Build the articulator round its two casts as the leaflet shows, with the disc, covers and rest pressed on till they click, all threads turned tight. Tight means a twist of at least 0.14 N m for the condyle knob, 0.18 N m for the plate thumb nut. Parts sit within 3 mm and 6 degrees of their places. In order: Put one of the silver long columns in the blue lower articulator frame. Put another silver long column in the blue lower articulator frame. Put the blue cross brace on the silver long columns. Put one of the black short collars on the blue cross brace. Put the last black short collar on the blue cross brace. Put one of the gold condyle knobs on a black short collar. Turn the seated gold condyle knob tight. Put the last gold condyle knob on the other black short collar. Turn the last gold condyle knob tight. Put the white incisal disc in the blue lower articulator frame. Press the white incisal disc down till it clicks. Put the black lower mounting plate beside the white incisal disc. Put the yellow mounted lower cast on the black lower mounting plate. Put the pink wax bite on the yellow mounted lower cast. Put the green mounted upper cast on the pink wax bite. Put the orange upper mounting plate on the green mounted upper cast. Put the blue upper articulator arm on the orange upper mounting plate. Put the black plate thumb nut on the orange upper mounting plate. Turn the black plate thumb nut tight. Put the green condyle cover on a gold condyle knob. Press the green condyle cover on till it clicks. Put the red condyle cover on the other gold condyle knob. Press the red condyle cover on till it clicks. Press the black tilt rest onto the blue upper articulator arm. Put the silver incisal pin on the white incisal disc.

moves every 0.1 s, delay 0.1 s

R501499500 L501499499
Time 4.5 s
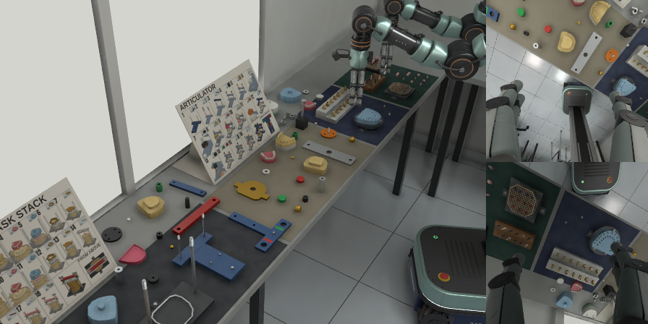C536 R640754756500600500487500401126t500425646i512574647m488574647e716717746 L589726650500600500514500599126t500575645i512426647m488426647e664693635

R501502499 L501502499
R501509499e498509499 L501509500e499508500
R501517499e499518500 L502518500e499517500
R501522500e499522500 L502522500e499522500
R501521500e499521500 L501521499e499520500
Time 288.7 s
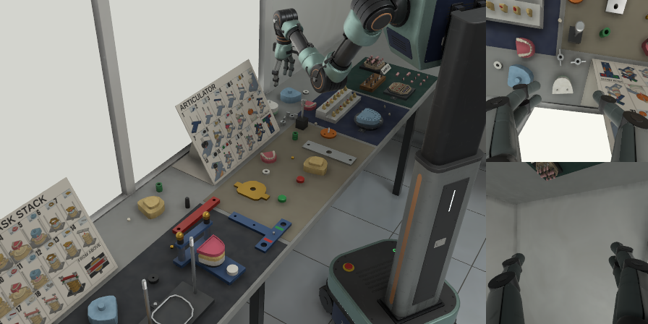C536 R661723773458524587412512454126t500425646i512574647m488574647e724724655 L538763737499600500450500414079t500549646i512452647m488452647e570722667

L490535521500497499500
L489537522500496500500
L490535520500496500500
L493527515
L495517509501499500500
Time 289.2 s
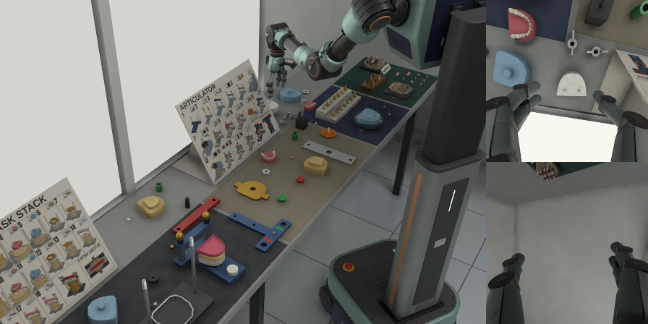C536 R661723774458525587412512454126t500425646i512574647m488574647e724724655 L533781748500600499455499411079t500549646i512452647m488452647e566714678

L497509504501499500500
L498503501
L500500500
hold
hold
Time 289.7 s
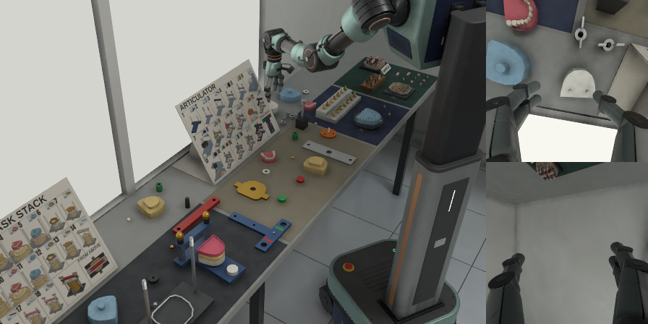C536 R661723774458525587412512454126t500425646i512574647m488574647e724724655 L532785751500600500456500410079t500549646i512452647m488452647e565712681

L500499499
hold
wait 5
L495504492
L490510485
L491517485
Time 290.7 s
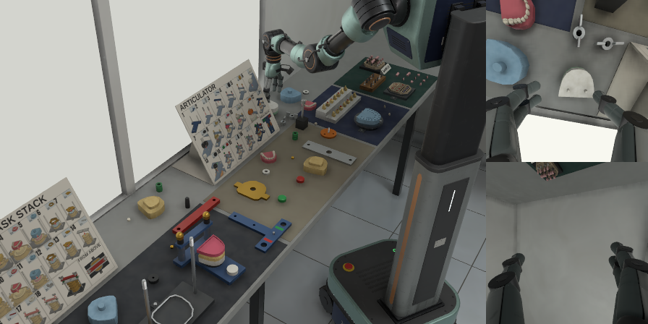C536 R661723774458525587412512454126t500425646i512574647m488574647e724724655 L529788748500600500456500410079t500549646i512452647m488452647e564713678

L495520491
L498520496
L500517498
L501510499
hold
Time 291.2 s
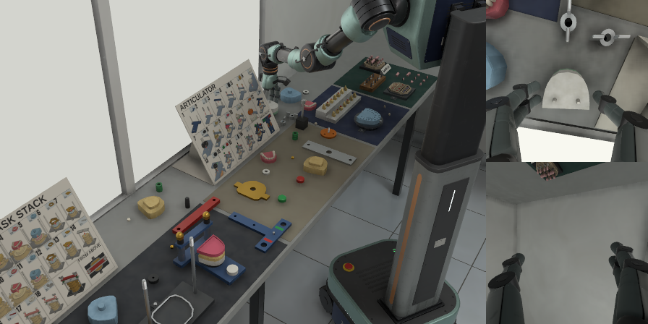C536 R661723774458525587412512454126t500425646i512574647m488574647e724724655 L528797746501600499456500410079t500549646i512452647m488452647e563711680

hold
Lt500496500i500504500m500504500
L501499499t500495500i500505500m500505500
Li500505500m500505500
Lt500497500i500505500m500505500
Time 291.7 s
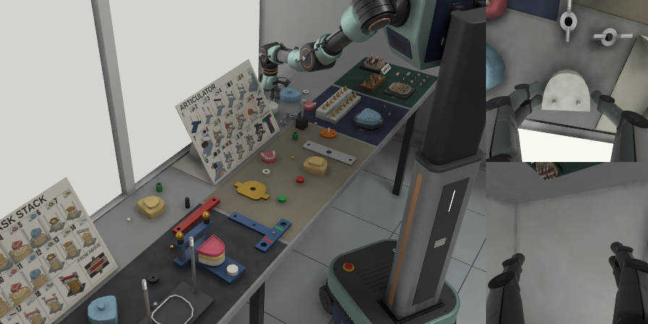C536 R661723774458525587412512454126t500425646i512574647m488574647e724724655 L528797746500600500456500410071t500545646i512456647m488456647e563711680

Lt500496500i500505500m500505500
Lt500496500i500505500m500505500
Lt500495500i500505500m500499500
Lt500501500i500505500m500499500
Lt500501500i500505500
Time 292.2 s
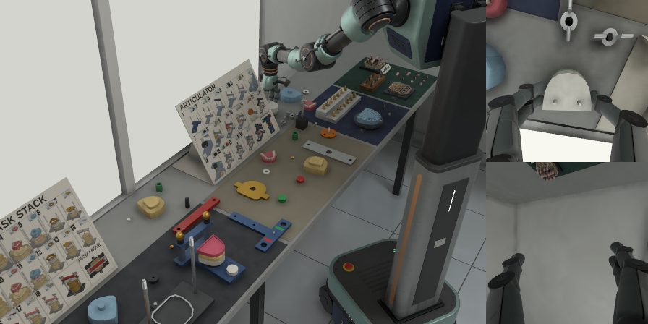C536 R661723774458525587412512454126t500425646i512574647m488574647e724724655 L528797746500600500456500410065t500542646i512463647m488458647e563711680

Lt500496500i500502500m500503500
Lt500486498i500508499m500510499
Lt500478496i500514497m500516498
Lt500477495i500518496m500518497
Lt500476495i500519496m500519497
Lm500519497
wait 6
L501498499
hold
hold
L503487502
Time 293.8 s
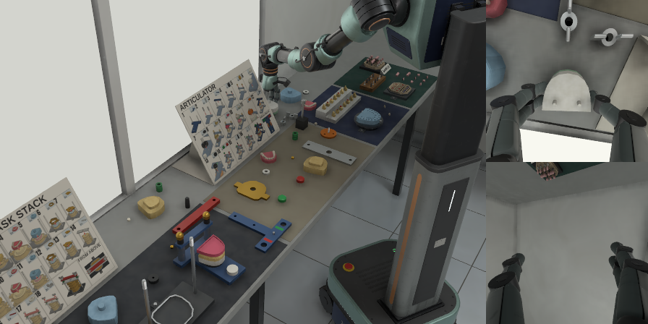C536 R661723774458525587412512454126t500425646i512574647m488574647e724724655 L528797746500600500456500410060t500539645i512465646m488460646e563711680

L505475506
L509470512
L512468515
L510461510501500501500
L505455501502502502500
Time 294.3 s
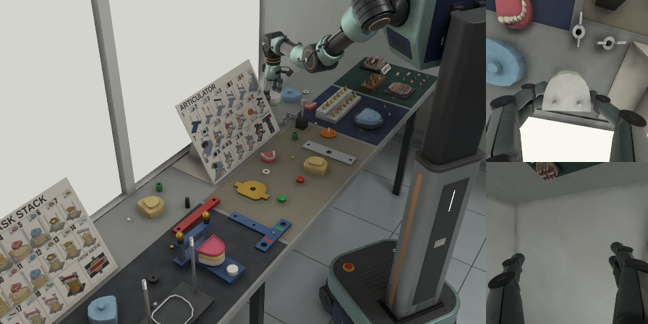C536 R661723774458525587412512454126t500425646i512574647m488574647e724724655 L532784751500600500456500410060t500539645i512465646m488460646e566713680

L502456492505505503500
L501458486507507504500
L502459482509509506500
L503460479511512509500
L504460476513514511500
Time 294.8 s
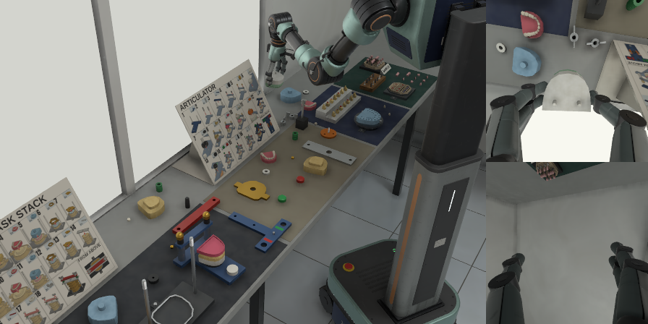C536 R661723773458524587412512454126t500425646i512574647m488574647e724724655 L533762746493599513445507416060t500539645i512465646m488460646e570723666

L504458473514515513500
L503456471514516515500
L503462475512514514500
L503471480509511511500
L502483489505506507500
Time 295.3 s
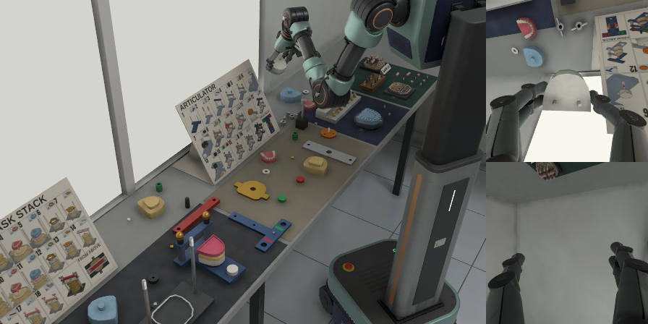C536 R661723773458524587412512454126t500425646i512574647m488574647e724724655 L534742733477589539424509436060t500539645i512465646m488460646e570729644

L501494497502502503500
hold
hold
L500498499
B498502505
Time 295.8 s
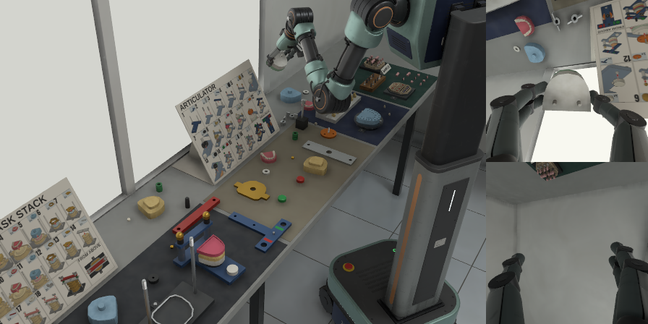C536 R661723774458525587412512454126t500425646i512574647m488574647e724725655 L534739732475587543421507439060t500539645i512465646m488460646e570729642

B493507514
B487514527
B480520539
B475526550
B470530560
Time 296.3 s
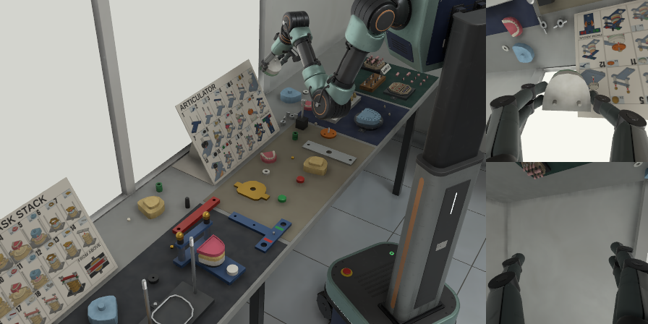C536 R646723766450525583417512446126t500425646i512574647m488574647e718724652 L523739713471587540427507432060t500539645i512465646m488460646e567729622

B467533566
B463535572
B461536575
B459537579
B460537578
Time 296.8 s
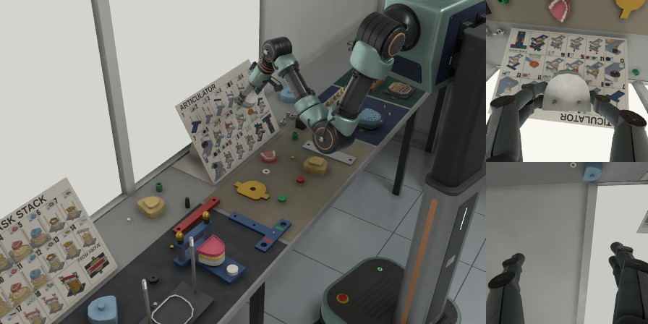C536 R606723734430525567433512426126t500425646i512574647m488574647e705724643 L501739651462587532447507416060t500539645i512465646m488460646e567729574

B461537577
B463535573
B468531564
B471528558
B477524548
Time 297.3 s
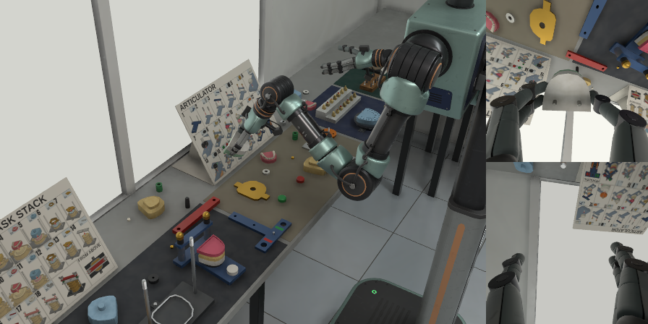C536 R575722692415524547455512412126t500425646i512574647m488574647e695725632 L496739584455587521471508405060t500539645i512465646m488460646e579729529

B482519538
B488513525
B493507514
hold
hold
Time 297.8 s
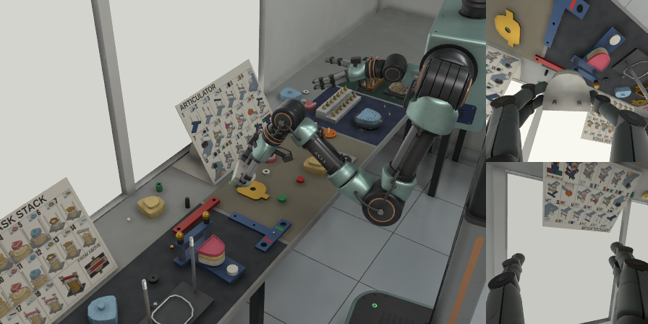C536 R567722674411524537465512407126t500425646i512574647m488574647e693725627 L499739558453587516481508402060t500539645i512465646m488460646e586729516

hold
hold
hold
hold
hold
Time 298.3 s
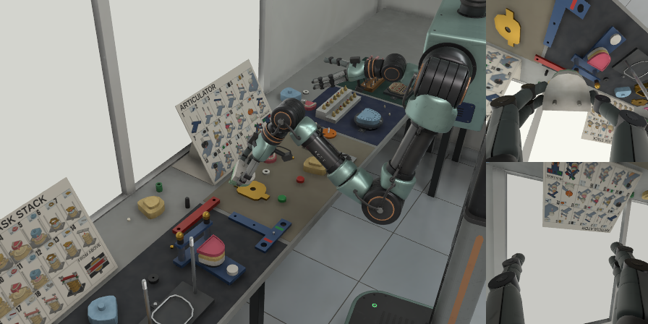C536 R567723675411525537465512407126t500425646i512574647m488574647e693724628 L499739560453587515481507402060t500539645i512465646m488460646e586729516

hold
hold
L493508493496504496500
L485519484493508491500
L477528476490512487500
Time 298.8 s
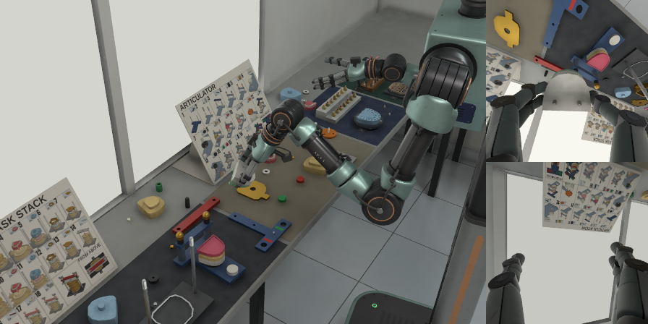C536 R567723675411524537465512407126t500425646i512574647m488574647e693725628 L497742558457589514478504403060t500539645i512465646m488460646e581728513

L472534471489515485500
L471536471490516484500
L472535472491516484500
L477533476492514486500
L480534479494513487500
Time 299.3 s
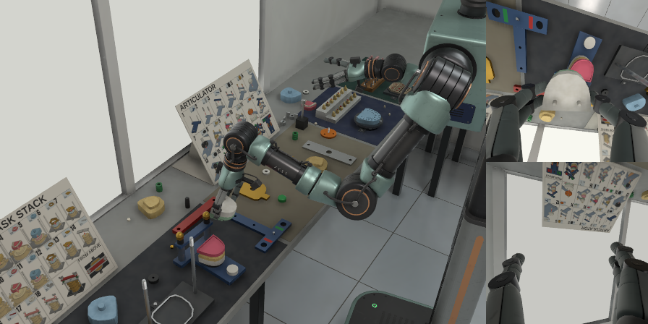C536 R567723675411525537465512407126t500425646i512574647m488574647e693724627 L483761543486599505452497412060t500539645i512465646m488460646e562718513

L485531484496510490500
L491526490497506494500
L497518495498503498500
L500508498
L501501499500500500500
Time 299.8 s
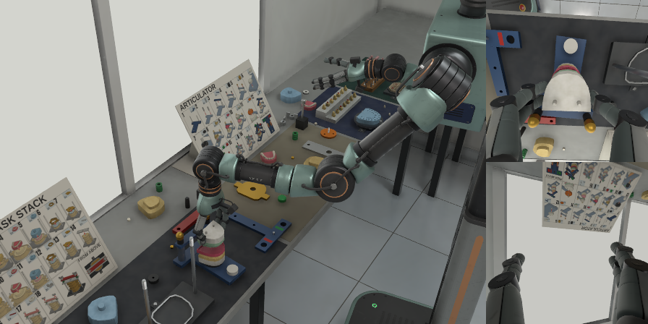C536 R567723675411525537465512407126t500425646i512574647m488574647e693724627 L477775537500600500441500419060t500539645i512465646m488460646e555713518

L501499500500500500500
L501498500
hold
hold
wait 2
L501501501
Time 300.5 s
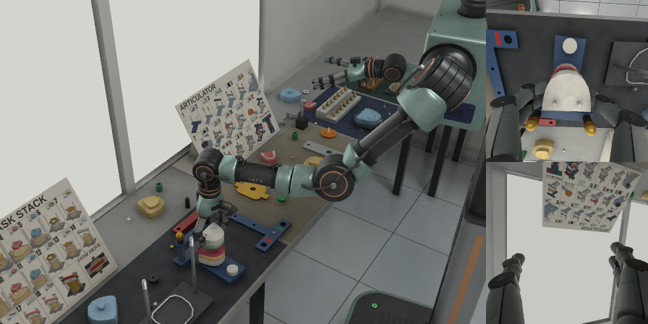C536 R567723675411525537465512407126t500425646i512574647m488574647e693724627 L477775537500600500441500419060t500539645i512465646m488460646e554712518

L501503501499501499500
L501504502
L500503502
L501503501
L501502500
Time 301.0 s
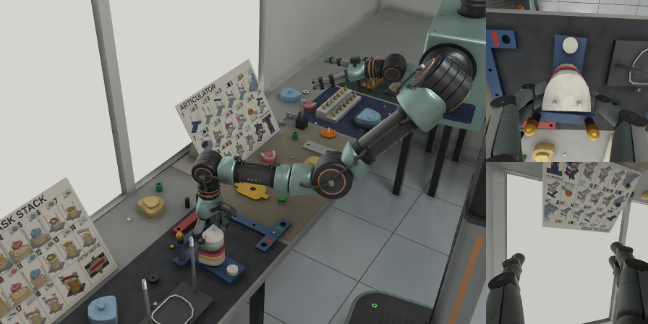C536 R567723675411525537465512407126t500425646i512574647m488574647e693724627 L476778538501600499440499420060t500539645i512465646m488460646e553712520

L502503500
L501502500
L501501500
hold
hold
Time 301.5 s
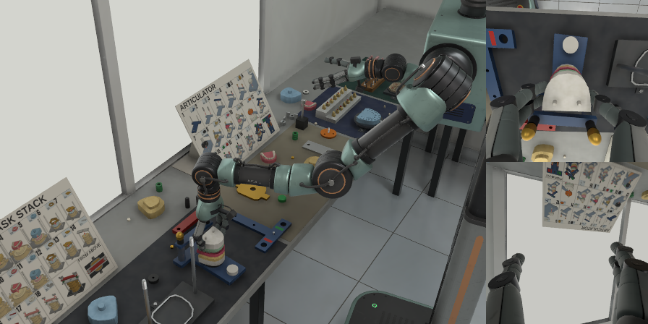C536 R567723675411525537465512407126t500425646i512574647m488574647e693724627 L477780538501600499440500420061t500540645i512464646m488459646e553712521

Lt500482497i500514498m500514498
Lt500494500i500505500m500505500
Lt500501500i500499500m500499500
Lt500502500i500498500m500498500
Lt500503500i500497500m500497500
Lt500504500i500496500m500496500
Lt500505500i500492500m500495500
Lm500498500
Lt500502500
hold
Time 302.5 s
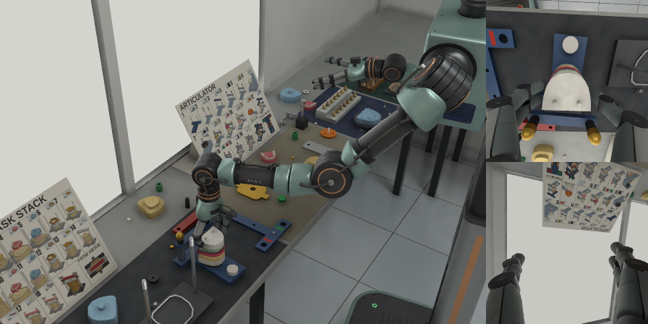C536 R567723675411525537465512407126t500425646i512574647m488574647e693724627 L476780538501600499440499420075t500547646i512455647m488454646e553712521

L502497500t500496500i500505500m500504500
L502485500t500488500i500512500m500512500
L502471500t500497500i500502500m500502500
L504466500500498500500t500491499i500507500m500507500
L508469500500496499500t500482496i500514498m500514498
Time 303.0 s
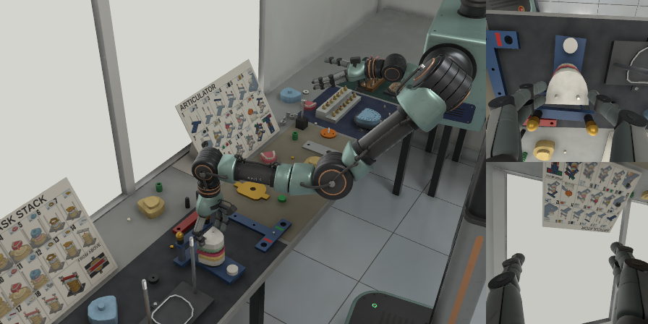C536 R567723675411525537465512407126t500425646i512574647m488574647e693724627 L477772538500600499440499420063t500540646i512461647m488460647e554712518

L515478501500490500500t500476495i500519497m500519497
L522488502500484500500t500501501i500500501m500500501
L531499502500478500500i500494502m500495502
L537507503500474500500
L544516504500470500500
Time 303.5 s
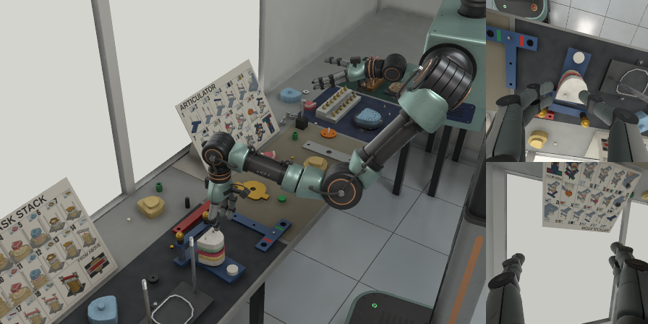C536 R567723675411525537465512407126t500425646i512574647m488574647e693724627 L488765538500600499465499406047t500532645i512469647m488468647e564719512

L547521504500467500500
L549525504500466500500
L546524504500467500500
L537519503500473500500
L526512502500481500500
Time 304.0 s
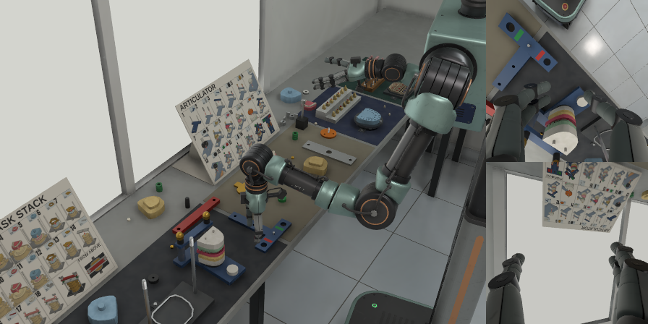C536 R567723675411524537465512407126t500425646i512574647m488574647e693725628 L512777540500600499522499403050t500534646i512467647m488467647e585728507

L514506501500490500500
hold
hold
hold
hold
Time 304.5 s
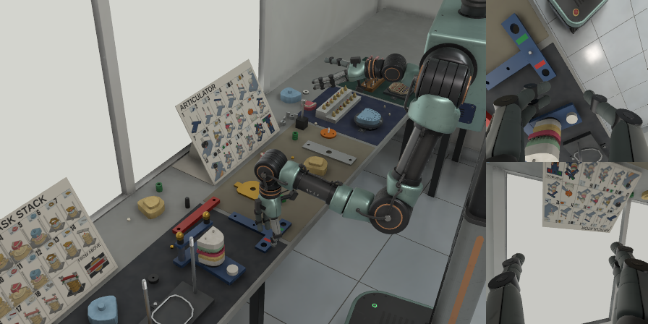C536 R567723675411525537465512407126t500425646i512574647m488574647e693725628 L517780541500600499535499406050t500534646i512467647m488467647e588729507

hold
B500498497
B500493489
B499486477
B499479465
B498471453
